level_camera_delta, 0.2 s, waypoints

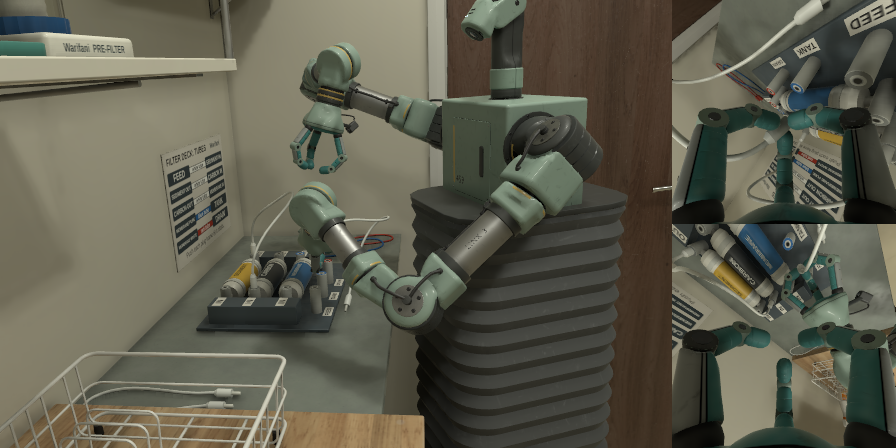R -68 220 1243, -31 95 -9, 23 -1 -97, 33, tips 0 -24 133, 21 12 133, -21 12 132. L -56 416 1245, 2 67 75, -27 72 -64, 13, tips 0 13 130, 11 -7 130, -15 -8 131. Base. Camera 552, -2 27 96, 100 6 0

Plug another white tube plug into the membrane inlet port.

R500500500t500499500i500500500m500500500 L446514480502492489487t500496498i487501490m514508490 B500500500
